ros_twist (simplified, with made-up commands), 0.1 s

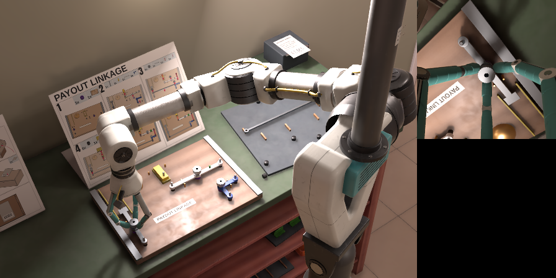R 515 156 58, 0 0 -100, 100 7 0, 20, tips 0 -17 199, 15 8 199, -13 8 199. Base. Camera -371 800 1395, 49 -53 -70, -76 -65 -4

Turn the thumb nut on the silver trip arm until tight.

twist: {linear: {x: 0.000, y: 0.000, z: 0.000}, angular: {x: 0.00, y: 0.01, z: -2.21}}
gripper: {position: 0.005}
thumb: {thumb_x: 0.000, thumb_y: 0.006, thumb_z: -0.009}
index: {index_x: -0.023, index_y: -0.008, index_z: -0.003}
middle: {middle_x: 0.020, middle_y: -0.009, middle_z: -0.010}
cmd_vel: {linear: {x: 0.000, y: 0.000}, angular: {z: 0.00}}
